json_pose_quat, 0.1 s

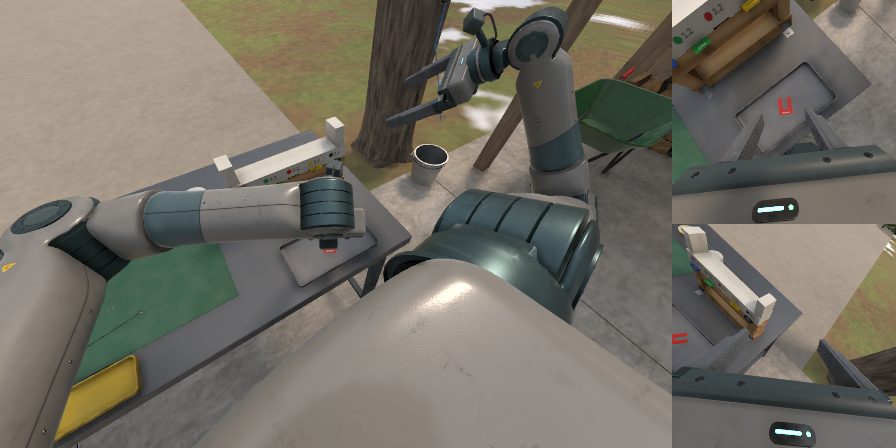R 413 -580 302, 77 13 -63, 36 -90 26, 128. L 339 -257 128, 32 -28 -91, -67 -74 -1, 76. Camera 105 -55 607, 42 -40 -82, -70 -72 0
{"right": {"position": [0.413, -0.580, 0.302], "rotation": [0.037, 0.874, 0.222, 0.430], "gripper": 0.128}, "left": {"position": [0.339, -0.257, 0.128], "rotation": [0.076, 0.910, -0.352, 0.204], "gripper": 0.076}}

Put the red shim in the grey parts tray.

{"done": true}
